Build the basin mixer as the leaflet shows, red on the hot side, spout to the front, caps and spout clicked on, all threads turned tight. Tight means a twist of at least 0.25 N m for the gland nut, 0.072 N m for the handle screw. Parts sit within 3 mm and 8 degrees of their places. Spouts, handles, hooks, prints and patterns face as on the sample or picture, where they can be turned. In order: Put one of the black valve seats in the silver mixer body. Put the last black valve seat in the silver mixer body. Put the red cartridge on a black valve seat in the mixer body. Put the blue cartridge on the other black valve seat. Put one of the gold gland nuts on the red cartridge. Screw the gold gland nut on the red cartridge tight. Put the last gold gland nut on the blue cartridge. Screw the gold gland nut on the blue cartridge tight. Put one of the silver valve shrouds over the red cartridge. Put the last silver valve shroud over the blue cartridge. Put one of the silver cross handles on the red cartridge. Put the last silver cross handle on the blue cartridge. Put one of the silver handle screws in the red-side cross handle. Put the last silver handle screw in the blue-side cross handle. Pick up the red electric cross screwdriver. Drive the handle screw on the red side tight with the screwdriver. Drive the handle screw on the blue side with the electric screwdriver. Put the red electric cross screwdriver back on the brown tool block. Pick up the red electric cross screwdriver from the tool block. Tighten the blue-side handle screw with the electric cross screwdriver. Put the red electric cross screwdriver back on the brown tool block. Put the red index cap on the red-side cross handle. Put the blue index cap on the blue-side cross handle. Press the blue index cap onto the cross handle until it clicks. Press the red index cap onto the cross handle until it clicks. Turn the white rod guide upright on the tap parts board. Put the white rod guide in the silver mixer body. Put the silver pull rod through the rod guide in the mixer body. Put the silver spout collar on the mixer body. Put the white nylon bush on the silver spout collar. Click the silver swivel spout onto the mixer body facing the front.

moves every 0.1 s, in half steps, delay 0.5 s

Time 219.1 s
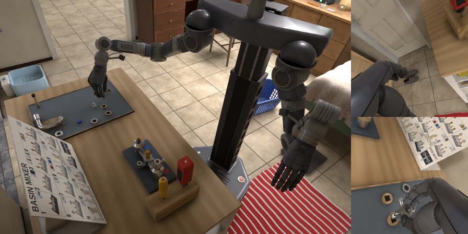C543 R418687484499600501477501403017t515533624i524565625m506564625r490542556l478541551e484661544 L596670362500600500564500577096t515512623i521394624m504394625r487393622l472396602e633686410

R561478417500498500500
R563478416
R561478417e468490460
R561478417e466486456
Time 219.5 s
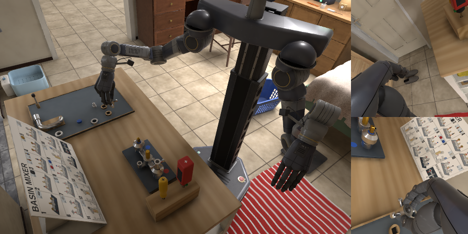C543 R433682463500600501478501402017t515533624i524565625m506564625r490542556l478541551e483663539 L596670362500600500564500577096t515512623i521394624m504394625r487393622l472396602e633686410

R561478417498498500500e466486448
R562480418e466486440
R562484418e467484436
R560488421
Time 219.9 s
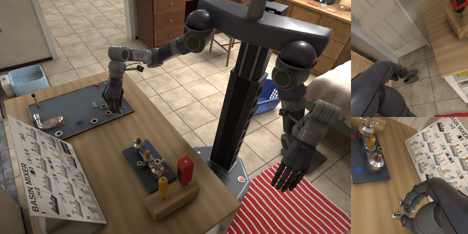C543 R444678446500600501479501402017t515533624i524565625m506564625r490542556l478541551e478663533 L596670362500600500564500577096t515512623i521394624m504394625r487393622l472396602e633686410

R550498431
R542512448500498500500
R526522470
R511526487
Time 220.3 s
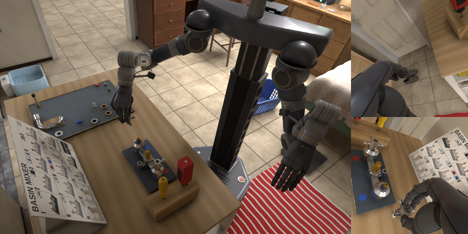C543 R459674426500600501480501402017t515533624i524565625m506564625r490542556l478541551e469659519 L596670362500600500564500577096t515512623i521394624m504394625r487393622l472396602e633686410

R504518499
hold
R500498502
Ri498488497r500501499
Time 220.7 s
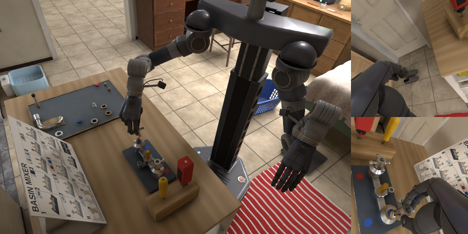C543 R467676413499600501481501402017t515533624i524565625m506564625r490542556l478541551e467659508 L596670361500600500564500577096t515512623i521394624m504394625r487393622l472396602e633686410

R500498502496500501500
R502500508485500505500
R503500512477500507500
R502498510483500506500e525524531
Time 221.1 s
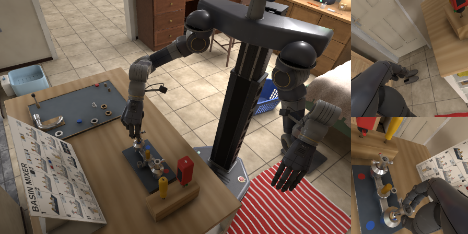C543 R468678413500600501481501402017t515533624i524565625m506564625r490542556l478541551e468660508 L596670362500600500564500577096t515512623i521394624m504394625r487393622l472396602e633686410

R501498506492500502500e507506515
Re500500502
hold
R502498500
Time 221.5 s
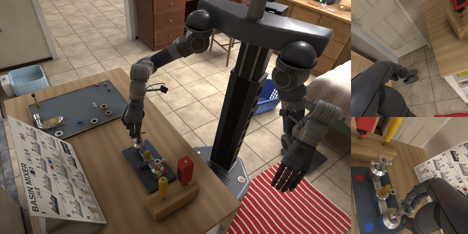C543 R468678413497600491481491402016t515532624i524564626m506563625r490543556l478541551e472665513 L596670361500600500564500577096t515512623i521394624m504394625r487393622l472396602e633686410

R502500502502496500500
R502502500502494498500
R500506500
R500508502
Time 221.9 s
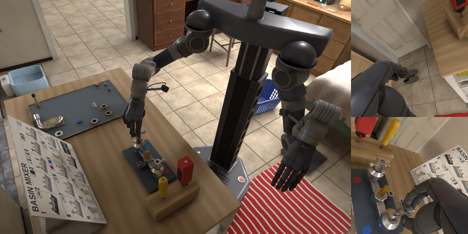C543 R468678414496599488481487403016t515532624i524564626m506563625r490543556l478541551e473666515 L596670362500600500564500577096t515512623i521394624m504394625r487393622l472396602e633686410

R500510502
R502508502
R502506502
hold
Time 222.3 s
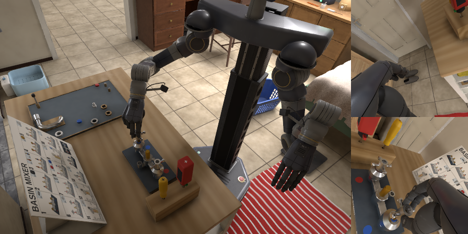C543 R468679413497599489484488402016t515532624i524564626m506563625r490543556l478541551e473666515 L596670362500600500564500577096t515512623i521394624m504394625r487393622l472396602e633686410

hold
hold
R500508502500498500500
R500514502
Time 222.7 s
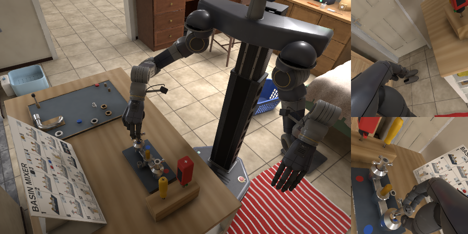C543 R468681413497599488484488402016t514532624i524564626m506564625r490543556l478541551e474667515 L596670362500600500564500577096t515512623i521394624m504394625r487393622l472396602e633686410

R502520502500496500500
R502524502502494500500
R502522502i498488495m500492497
R502518502
hold
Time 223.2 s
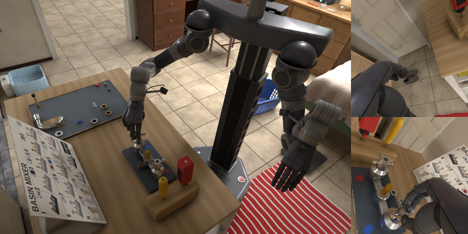C543 R468682413497599488484488402016t514532624i524564626m506564625r490543556l478541551e474667515 L596670362500600500564500577096t515512623i521394624m504394625r487393622l472396602e633686410

R503508503
R502502502
R502498502t503514495i498491497m500494498
Rt501505499i499497499m500498499
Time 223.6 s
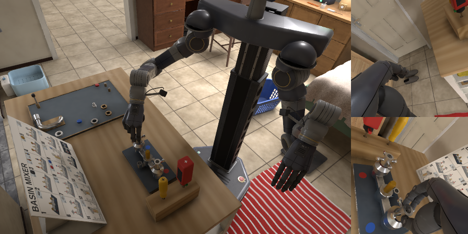C543 R468685413497599489487488402016t514532624i524564625m506563625r490543556l478541551e476669516 L596670362500600500564500577096t515512623i521394624m504394625r487393622l472396602e633686410

Rt500499500i500501500m500501500
Rt500498500i500502500m500502500
Rt500497500i500503500m500503500
Rt500497500i500504500m500504500
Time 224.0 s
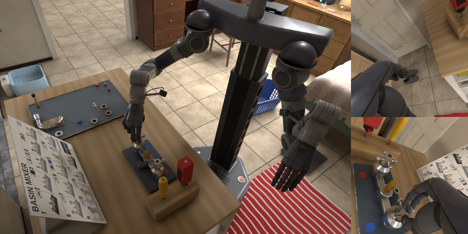C543 R468685413497599489487489402017t514532624i524564625m506564625r490543556l478541551e476669516 L596670362500600500564500577096t515512623i521394624m504394625r487393622l472396602e633686410

Rt500497500i500503500
R500498502t500496500i501500500r500499502l500499501
Rt501497500i500499500r500499503l500499503
Rt501497500i500500501r500498507l501498507
Ri500501500r500500505
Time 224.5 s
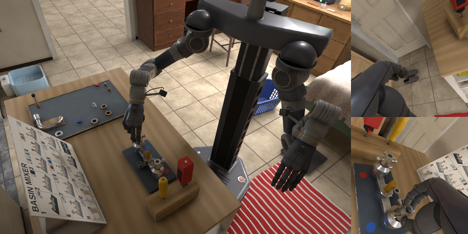C543 R468685414498599489487489401022t514530624i523567625m506566625r490543556l478541551e476669516 L596670362500600500564500577096t515512623i521394624m504394625r487393622l472396602e633686410

Ri500501500r500499503l500500503
Rr500500502l500500502
Rr500500502l500500502
Rr500500502
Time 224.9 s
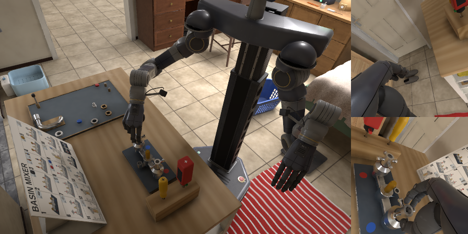C543 R468685414498599489487489401029t514525624i524569625m506569625r490542558l478540553e476669516 L596670362500600500564500577096t515512623i521394624m504394625r487393622l472396602e633686410

Rr500500502
R501500504
Rr500499501
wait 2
R500484502
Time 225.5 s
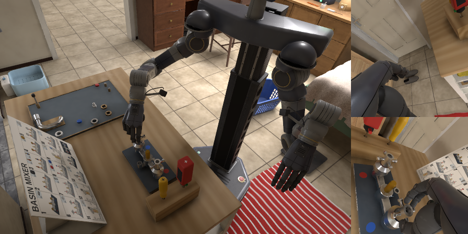C543 R468685414498599489487489401031t515524624i524570625m506569625r490541565l478539559e476669516 L596670362500600500564500577096t515512623i521394624m504394625r487393622l472396602e633686410

R500472502
R502478500
hold
hold
hold
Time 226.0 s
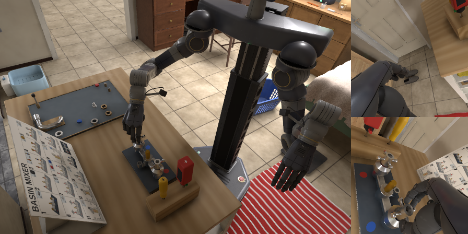C543 R468685414498599489487489401031t515524624i524570625m506569625r490540566l479539559e476669516 L596670362500600500564500577096t515512623i521394624m504394625r487393622l472396602e633686410

Rt500499501i500502501
Rt500491502i499511502m500493496
Rt500479502i496523502m499479478
Rt500470499i494529498m499477463
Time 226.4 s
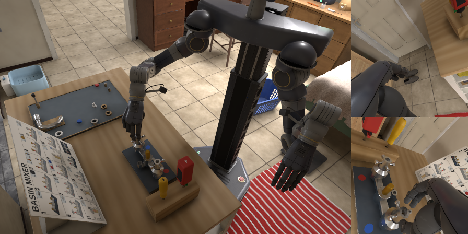C543 R468681414498599489487489401031t515524624i524570625m506569625r490540566l479539559e474667515 L596670362500600500564500577096t515512623i521394624m504394625r487393622l472396602e633686410

Rt500473497i494524496m501484459
Rt501483497i495513497m501494475
Rm501499488
Rm500500495
hold
R501496504t500509501i500496501m500500498
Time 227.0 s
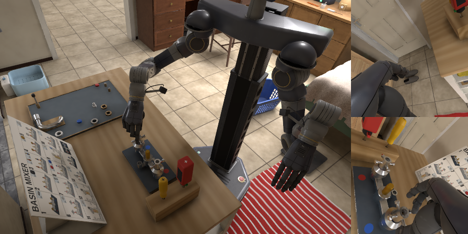C543 R468681414498599489487489401057t514499626i519597626m505546595r490540566l479539559e474667515 L596670362500600500564500577096t515512623i521394624m504394625r487393622l472396602e633686410

R498482509t500516501i500488501e491486506
R492468518t500515498i500488500
R480470539t499512493
R469482562t500512486i500492489
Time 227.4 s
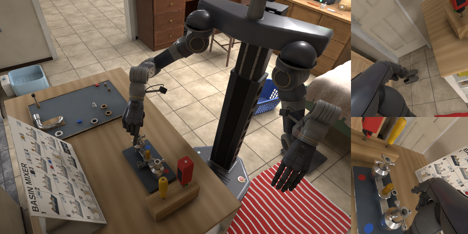C543 R468681414498599489487489401071t515488623i515603624m506544576r490540566l479539559e474667515 L596670362500600500564500577096t515512623i521394624m504394625r487393622l472396602e633686410

R458496579502500500500t500511485i500488482
R454504588t501512489i500490484
R451510593503500497500t501512495i501491492e532504560
R451514593t501510498i501490498e533502556
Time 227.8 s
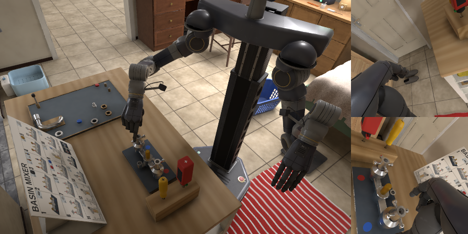C543 R467678415497599489487489401051t516502624i515592626m506544574r490540566l479539559e473665516 L596670362500600500564500577096t515512623i521394624m504394625r487393622l472396602e633686410

R451514591504500499500t501510500i501488500e533502548
R451514591t501506500i502488500e532502542
R451514593504502499500i501495500
R451514593504502499500t501504500i501495500
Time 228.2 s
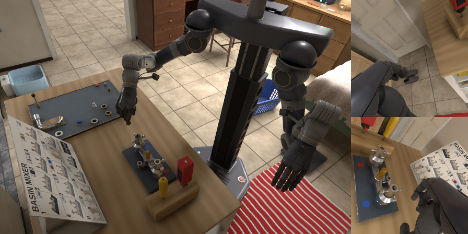C543 R457677434498599490487490401027t516519607i516577608m506544574r490540566l479539559e480666531 L596670362500600500564500577096t515512623i521394624m504394625r487393622l472396602e633686410

R453514591504500499500t499497499i500497499
R453514591504500501500t500503497i501490496m500500498r500501498l500500498e514488528
R451514591504500501500t500502500i500499500m500500501r500500501l500500501e510482526
R451514593504500499500m500500501r500500501l500500501e505482521
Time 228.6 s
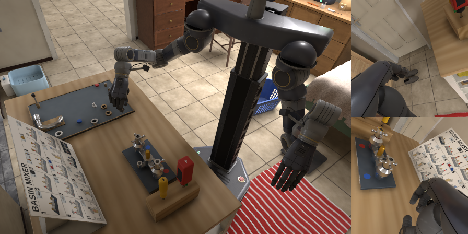C543 R447680451499600491487491401010t517529607i517565608m506544574r490540566l479539559e486667539 L596670362500600500564500577096t515512623i521394624m504394625r487393622l472396602e633686410

R451514591504502499500t500501500i500500501m500500501r500500501l501500501e500482518
R453514591504502499500t500501500i500502500e498480517
R453512591e493478514
R453514591504500499500e489476513
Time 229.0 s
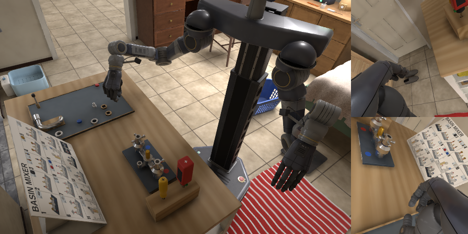C543 R435683474499600494486494401004t517531605i519557606m506543573r490540565l478539558e491665547 L596670362500600500564500577096t515512623i521394624m504394625r487393622l472396602e633686410

R453516591e484472510
R454518588504500501500
R460526577
R467532563
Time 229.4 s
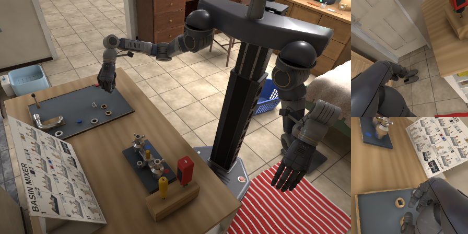C543 R426686491500600496485496401002t517534606i519558607m506543574r490540566l479539560e491662550 L596670362500600500564500577096t515512623i521394624m504394625r487393622l472396602e633686410

R481534541502500500500
R493534522
R498522509
hold
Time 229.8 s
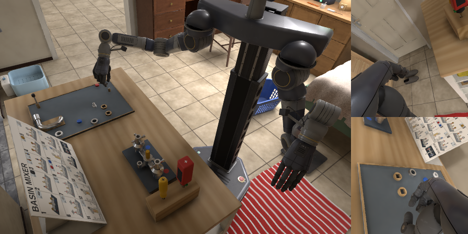C543 R414691513500600498485499401003t517534606i518561607m506543574r490540566l479539559e487656551 L596670362500600500564500577096t515512623i521394624m504394625r487393622l472396602e633686410

hold
hold
hold
hold
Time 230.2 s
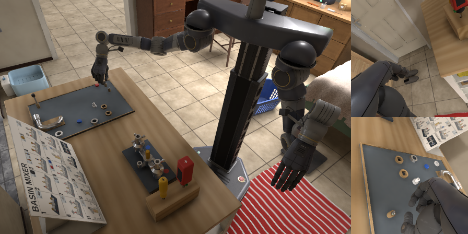C543 R410698521501600499485499401003t517534606i518561607m506543574r490540566l479539559e485655550 L596670362500600500564500577096t515512623i521394624m504394625r487393622l472396602e633686410

R504496499
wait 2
R504500499
R512510497500502502500
R520522498
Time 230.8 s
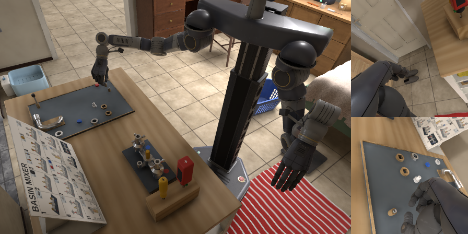C543 R410699521501600499485499401003t517534606i518561607m506543574r490540566l479539559e485655550 L596670362500600500564500577096t515512623i521394624m504394625r487393622l472396602e633686410

R520530498
R514534499e513512501
R506530501
R504520501
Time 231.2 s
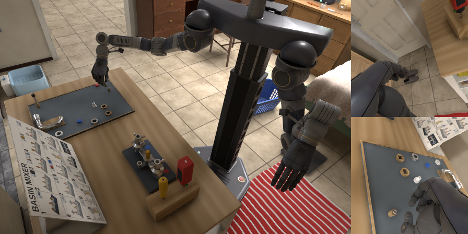C543 R410699521500600499485499401003t517534606i518561607m506543574r490540566l479539559e485655550 L596670362500600500564500577096t515512623i521394624m504394625r487393622l472396602e633686410

R502510500
hold
R502498500502500500500
Rt500499501
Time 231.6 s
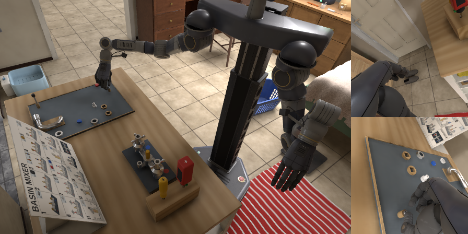C543 R414706520500600500484500401003t517534606i518561607m506543574r490540566l479539559e489659550 L596670362500600500564500577096t515512623i521394624m504394625r487393622l472396602e633686410

hold
Rt500503501i500496501
Rt500504500
R502500502t500499500i500495500
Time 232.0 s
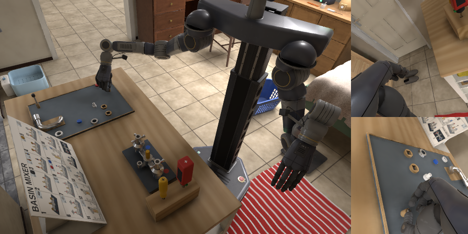C543 R414708520500600500484500401003t517534606i518561607m506543574r490540566l479539559e490660550 L596670362500600500564500577096t515512623i521394624m504394625r487393622l472396602e633686410

Ri500494500
Rt500498500i500499500
Rt500502499i500498498m500500499r500500499l500500499
Rm500500497r500500497l500500498
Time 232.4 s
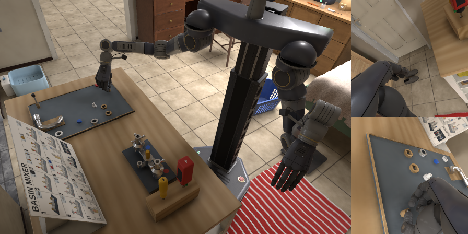C543 R414708520500600501484501401001t517535607i518559608m506543574r490540566l479539559e490660550 L596670362500600500564500577096t515512623i521394624m504394625r487393622l472396602e633686410

Ri500497498l500500497
Rm500500497r500500497
Rm500500497l500501498
Rr500501498
R502498502
